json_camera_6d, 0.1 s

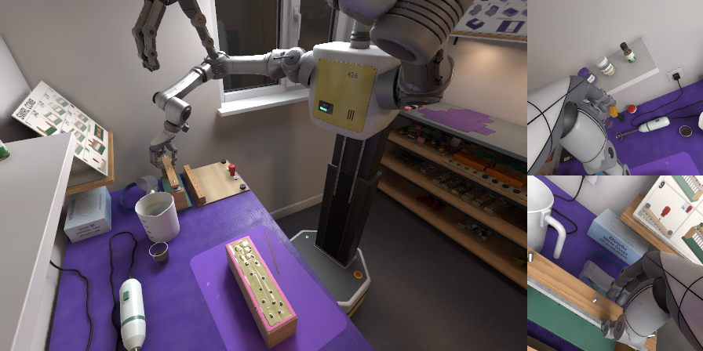R -401 -47 1028, 7 81 59, -88 33 -34, 30, tips 15 28 133, 26 73 135, 7 73 135, -11 47 60. L -149 -218 450, 1 82 58, 74 -39 54, 104, tips 9 10 133, 25 -112 135, 6 -113 135, -11 -113 131. Base. Camera 687, -1 -82 -58
{"right": {"position": [-0.401, -0.047, 1.028], "rotation": [0.463, 0.493, -0.736, -0.883, 0.326, -0.337], "gripper": 0.030, "thumb": [0.015, 0.028, 0.133], "index": [0.026, 0.073, 0.135], "middle": [0.007, 0.073, 0.135], "ring": [-0.011, 0.047, 0.060]}, "left": {"position": [-0.149, -0.218, 0.450], "rotation": [-0.667, -0.424, 0.612, 0.745, -0.394, 0.539], "gripper": 0.104, "thumb": [0.009, 0.010, 0.133], "index": [0.025, -0.112, 0.135], "middle": [0.006, -0.113, 0.135], "ring": [-0.011, -0.113, 0.131]}, "base": [0.000, 0.000, 0.000]}

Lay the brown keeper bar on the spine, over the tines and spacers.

{"right": {"position": [-0.402, -0.061, 1.018], "rotation": [0.463, 0.493, -0.737, -0.883, 0.326, -0.337], "gripper": 0.033, "thumb": [0.015, 0.026, 0.134], "index": [0.026, 0.075, 0.135], "middle": [0.007, 0.075, 0.135], "ring": [-0.011, 0.046, 0.062]}, "left": {"position": [-0.149, -0.218, 0.450], "rotation": [-0.667, -0.424, 0.612, 0.745, -0.393, 0.539], "gripper": 0.104, "thumb": [0.009, 0.010, 0.133], "index": [0.025, -0.112, 0.135], "middle": [0.006, -0.113, 0.135], "ring": [-0.011, -0.113, 0.131]}, "base": [0.000, 0.000, 0.000]}
